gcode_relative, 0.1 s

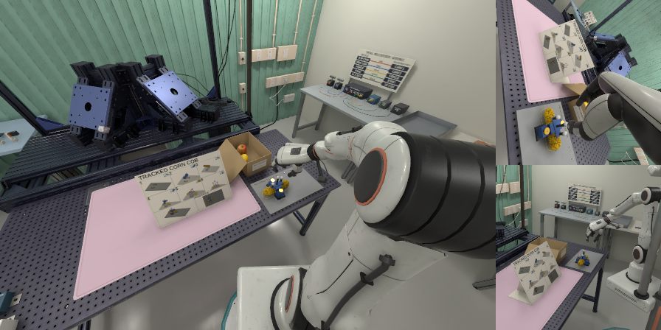R 551 -29 271, 29 -1 -96, 36 93 10, 26, tips 21 34 176, 22 100 178, 9 62 105, -14 57 94, -30 56 84. Base. Camera 23 154 848, 71 -2 -70, -3 -100 0

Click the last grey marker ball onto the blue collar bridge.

M2
